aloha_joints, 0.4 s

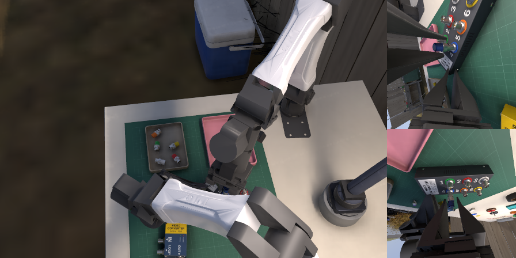R joints 51 -1 121 30 86 -9, 271 -30 884, 26 43 -87, -87 49 -2, 23. L joints 34 43 80 52 39 7, 324 -44 854, -39 -67 -63, 31 55 -78, 13. Camera 364 369 1719, -2 -56 -83, -100 4 0
[0.599, 0.751, 1.394, 0.901, 0.687, 0.123, 0.18, 0.892, -0.012, 2.111, 0.522, 1.504, -0.152, 0.31]

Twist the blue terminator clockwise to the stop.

[0.599, 0.751, 1.394, 0.901, 0.687, 0.123, 0.18, 0.891, -0.012, 2.111, 0.518, 1.508, -0.154, 0.15]
